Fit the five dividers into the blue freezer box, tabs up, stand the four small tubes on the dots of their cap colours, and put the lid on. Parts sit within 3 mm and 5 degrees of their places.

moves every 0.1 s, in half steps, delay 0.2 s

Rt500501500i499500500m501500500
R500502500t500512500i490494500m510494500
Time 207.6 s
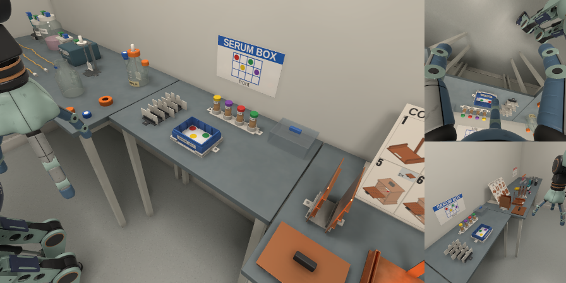C542 R431577315500600500435500576142t500418647i571541647m429541647e355479340

R500504500
R500504500t500511499i491495499m509495499
Rt500507499i491495499m509495499
Rt500506500i490495500m510495500
Rt500505500i490494500m510494500
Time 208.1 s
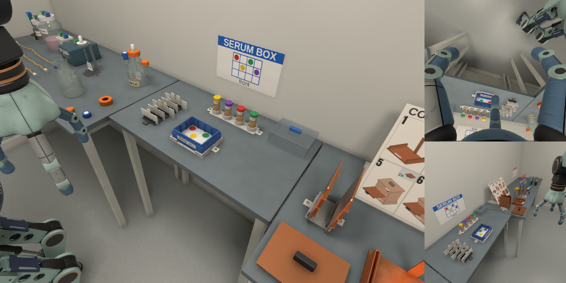C542 R431578315500600500435500576122t500431647i560534647m440535647e355479340

Rt500506500i489494500m511494500
Rt500507500i490494500m510494500 B500499500
Rt500508500i490494500m510494500 B502497500
Rt500508500i496497500m504497500 B504494500
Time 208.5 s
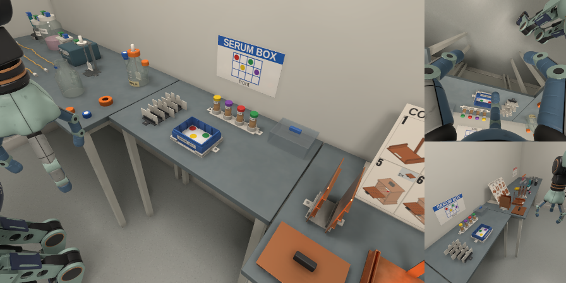C542 R431578315500600500435500576102t500437647i549529647m451529647e355479340

Rt500508500i496497500m504497500 B506491500
Rt500509500 B508488500
Rt500499500i499500500m501500500 B510485500
Rt500507500i487493498m513493498 B512482500
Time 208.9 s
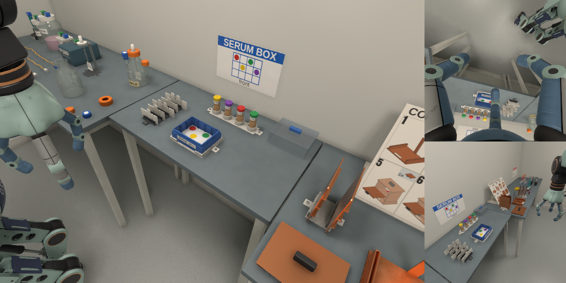C542 R434578314500600500435500576083t500447646i541524647m459524647e358479339

Rt500504500i499500500m501500500 B514480501
Rt500513498i487492497m513492497 B515478501
Rt500501500i505503501m495503501 B517475500
B519472500
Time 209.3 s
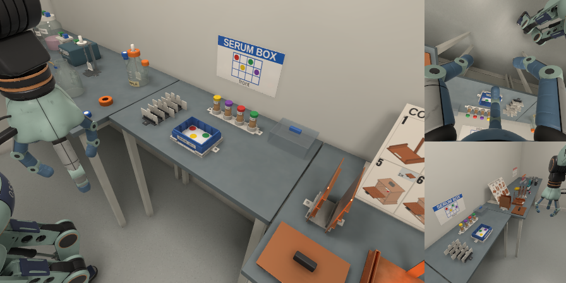C542 R444578311500600500435500576068t500455647i535520646m465520646e370479336

Rt500496501 B520470501
B521468501
B522466500
B523465500
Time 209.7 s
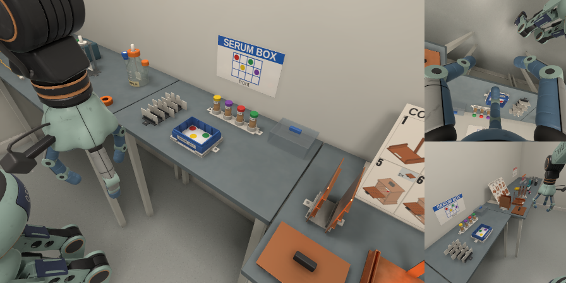C542 R459578308500600500435500576072t500455647i538522647m462522647e385479331

B524464501
B525463501
B525463500
B526462500
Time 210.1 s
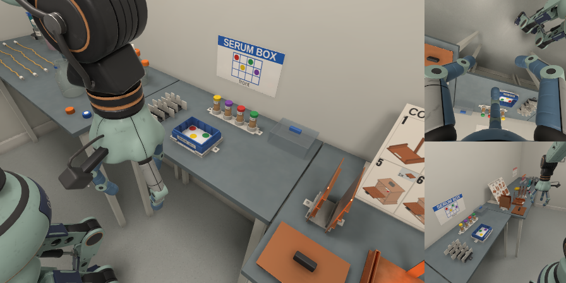C542 R474578303500600500435500576073t500455647i539522647m461522647e398479328

B526461501
B526461501
B525461500
B526461500
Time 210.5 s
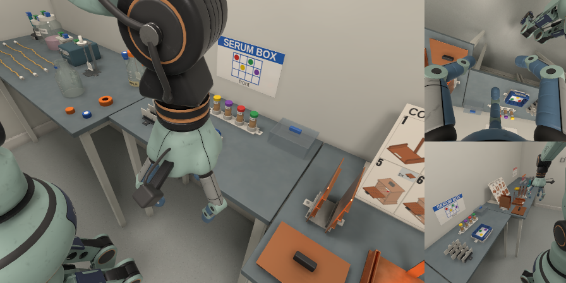C542 R494578298500600500435500576073t500455647i539522647m461522647e418479322

B525463501
B524464501
B524464501
B523465500
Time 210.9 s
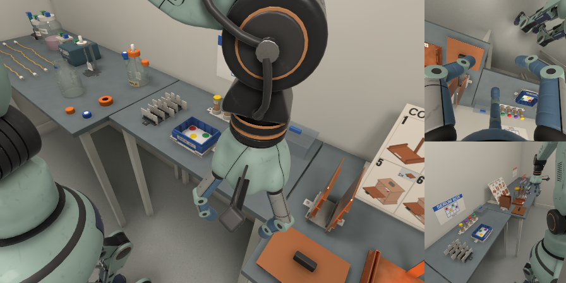C542 R516578292500600500434500576073t500455647i539522647m461522647e442479316

B522467500
B521469500
B519472501
B518473501
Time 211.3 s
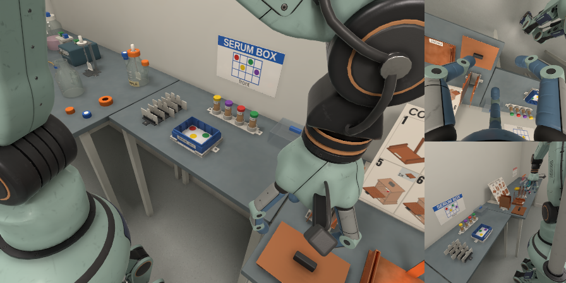C542 R532578288500600500434500576073t500455647i539522647m461522647e456479312

B516475500
B515478500
R497500501 B513481500
B511484500
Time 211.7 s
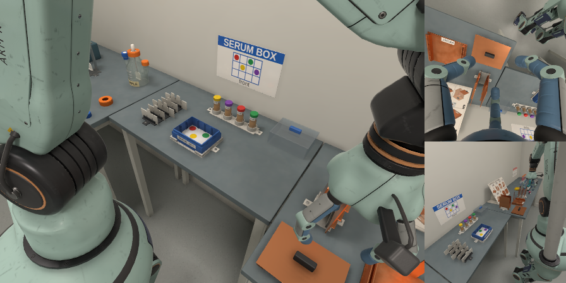C542 R547578284500600500434500575073t500455647i539522647m461522647e472479308

B509486500
B507489501
B505492501
B503495500
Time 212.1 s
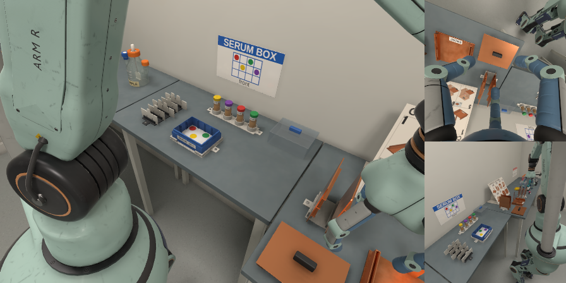C542 R555578282500600500434500575073t500455647i539522647m461522647e478479306

hold
hold
hold
R492502514t500512500i490494500m510494500
